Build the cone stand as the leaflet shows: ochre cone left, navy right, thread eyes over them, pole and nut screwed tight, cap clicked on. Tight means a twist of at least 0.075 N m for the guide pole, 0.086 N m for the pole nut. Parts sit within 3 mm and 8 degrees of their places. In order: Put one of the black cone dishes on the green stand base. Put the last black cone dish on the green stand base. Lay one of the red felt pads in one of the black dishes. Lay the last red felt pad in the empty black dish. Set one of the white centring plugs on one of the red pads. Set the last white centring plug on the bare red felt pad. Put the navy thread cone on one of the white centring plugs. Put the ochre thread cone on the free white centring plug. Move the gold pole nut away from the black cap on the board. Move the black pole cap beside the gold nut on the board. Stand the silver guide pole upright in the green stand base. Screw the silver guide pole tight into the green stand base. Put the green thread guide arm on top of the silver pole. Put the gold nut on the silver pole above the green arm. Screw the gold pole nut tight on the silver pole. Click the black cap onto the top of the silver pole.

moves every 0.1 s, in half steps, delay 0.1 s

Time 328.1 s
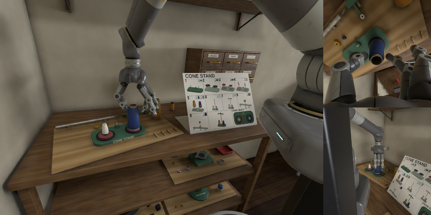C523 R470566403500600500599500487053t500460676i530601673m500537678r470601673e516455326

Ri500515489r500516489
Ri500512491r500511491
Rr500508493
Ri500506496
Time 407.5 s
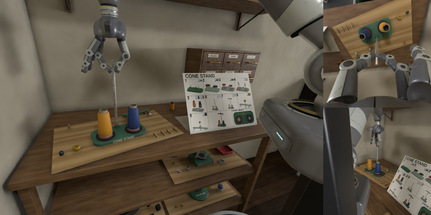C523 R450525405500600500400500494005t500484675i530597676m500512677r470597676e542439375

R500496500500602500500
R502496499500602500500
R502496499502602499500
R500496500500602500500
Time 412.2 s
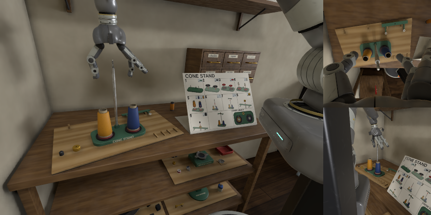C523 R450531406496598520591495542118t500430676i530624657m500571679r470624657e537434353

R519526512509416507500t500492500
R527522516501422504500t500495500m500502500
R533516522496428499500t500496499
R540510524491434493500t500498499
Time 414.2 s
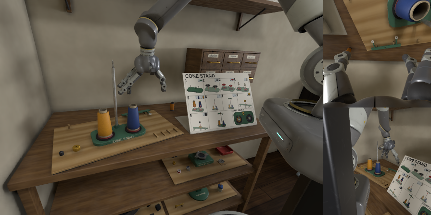C523 R480555433495596528405504469148t500413675i530624657m500585678r470624657e557432380

R479556514500482506500
R484552516499488504500
R486550514499492504500
R488546513501494502500
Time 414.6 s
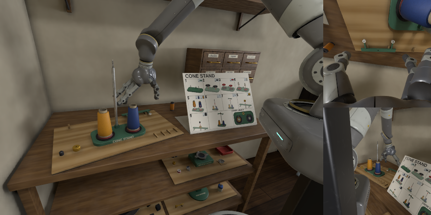C523 R474568436487596526413501452148t500413675i530624657m500585678r470624657e554439388

R491544512501496502500
R493538511
R496530508
R496520506
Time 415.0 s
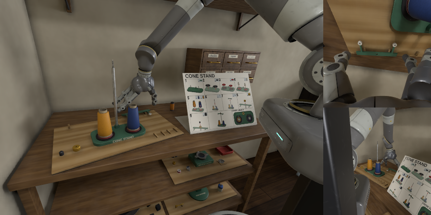C523 R472578439485596525414500449148t500413675i530624657m500585678r470624657e550445392

R499514503
R499508503
hold
hold
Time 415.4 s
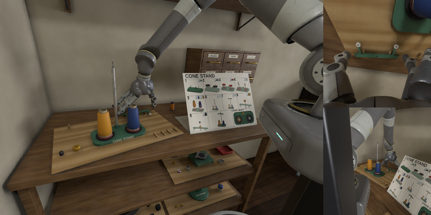C523 R472581439485596525414500449148t500413675i530624657m500585678r470624657e548448393

hold
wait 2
R497512503
R494526506
R494534508
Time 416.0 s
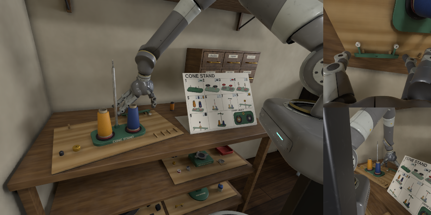C523 R471582440485595526414500449148t500413675i530624657m500585678r470624657e548448393

R494530508t500505500m500496500
R496526506t500506500m500495500
R496522506m500495500
R499512504t500503500m500495500
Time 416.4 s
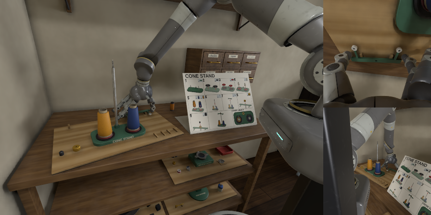C523 R470589441485596525414500449141t500417676i530624657m500581678r470624657e545453395

R501504502t500502500m500495500
Rt500502500m500496500
Rt500503500m500496500
Rt500504500m500496500
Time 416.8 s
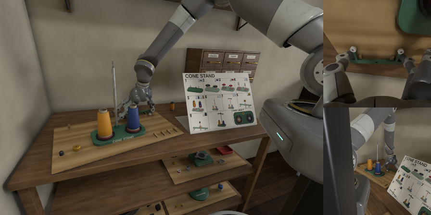C523 R470590442485595526414500449132t500420676i530624657m500575678r470624657e544454396

Rm500496500
Rt500501500m500499500
Rt500506502i500499501m500488502r500499501
Rt500515503i500495504m500475502r500495504
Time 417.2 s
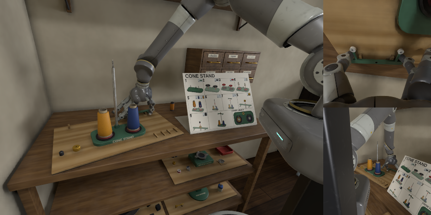C523 R470590442485595526414500449128t500422676i530624657m500573678r470624657e544454396

Rt500522503i500492507m500466501r500491507
Ri500492506r500492507
Rt500523502i500492506m500466500r500492506
Ri500492506r500492506
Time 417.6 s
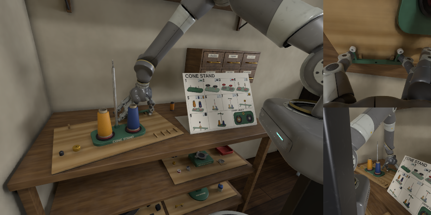C523 R470590442485595526414500449124t500423676i530618663m500571679r470617663e544454396

Ri500492505r500492505
R501494497i500492505r500492505
R506470492i500492505r500492505
R509440484i500492505r500492505
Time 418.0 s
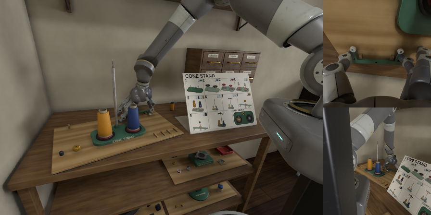C523 R470590442485595526414500449124t500424676i530608670m500571679r470608670e544454396

R516410480500498500500
R524392477500496500500e560432473
R531384479500494500500
R536384483500492500500
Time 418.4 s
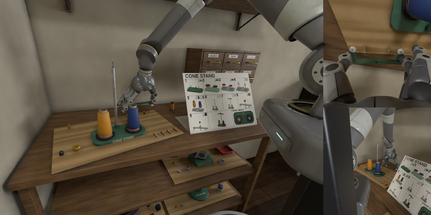C523 R473572438484595526415500448123t500424676i530600674m500571679r470600674e553442390

R542386492502486499500
R552392503503480501500
R561408517503474503500e578450458
R567426529503470503500e564458452
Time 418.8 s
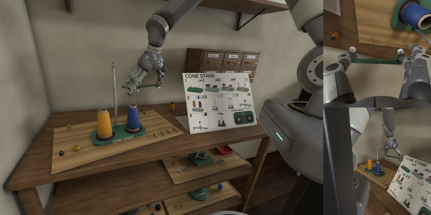C523 R482547436480594526421500439124t500424676i530600675m500571679r470600675e570427381

R565438534504468505500e555468457
R562448538504468505500e556478472
R562452538504470505500e557486486
R556448527504470505500
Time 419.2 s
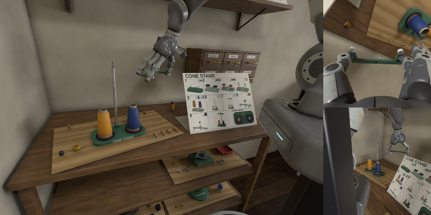C523 R496533442471593524438500422124t500424676i530600675m500571679r470600675e583420372

R546438511503470508500
R532436493501472508500
R492450458498486507500
R448468423497504503500
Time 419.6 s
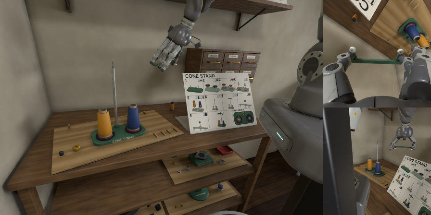C523 R506520444461590518457500410124t500424676i530600675m500571679r470600675e594417366

R424480404496514501500
R422482404494516500500
R426478409494516500500
R423472413496518499500
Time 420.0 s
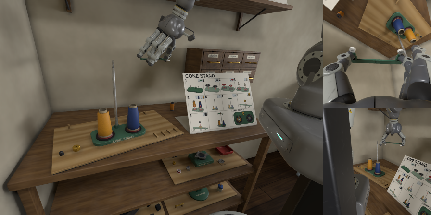C523 R492514426461590518450496413124t500424676i530600675m500571679r470600675e589414355

R419454420495520498500
R421436432494520496500
R428420451496522495500
R432408462497524492500
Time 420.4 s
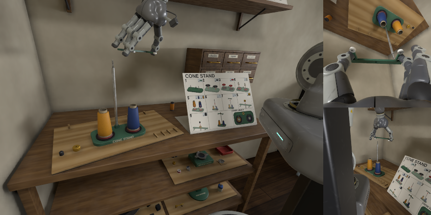C523 R475505408466592521438494422124t500424676i530600675m500571679r470600675e584414352

R434402470497524491500
R437412478496522489500
R445462483497520491500
R454516484497516492500e440528536
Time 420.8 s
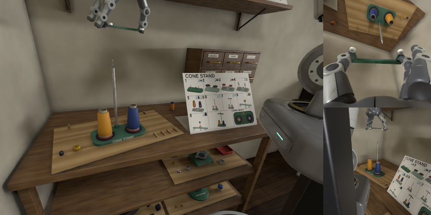C523 R461484401476594524424498435124t500424676i530600675m500571679r470600675e573418360

R471546491499510496500e462522526
R486552496499504498500e482512515
R497554497500502500500e491506510
R497554497
